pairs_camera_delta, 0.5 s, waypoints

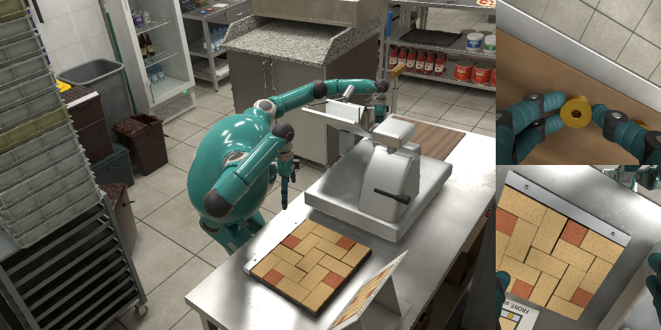R 138 93 1500, 12 82 56, 21 -57 80, 126, tips 0 -75 146, 12 74 147, -12 74 147. L 661 -182 2188, 11 83 55, 28 -56 78, 22, tips 0 20 144, 12 -20 146, -12 -20 146. Base. Camera 1190, -12 -82 -56

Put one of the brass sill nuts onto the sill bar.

R: position x=+0 y=+0 z=+0 index index_x=+0 index_y=+0 index_z=+0 | L: position x=-112 y=-43 z=-11 rotation rx=+1.1 ry=+6.1 rz=+3.7 grip=-15 thumb thumb_x=+0 thumb_y=-7 thumb_z=-2 index index_x=+0 index_y=+7 index_z=-2 middle middle_x=+0 middle_y=+6 middle_z=-2 | base forward=+0 left=+0 turn_left=+0.0
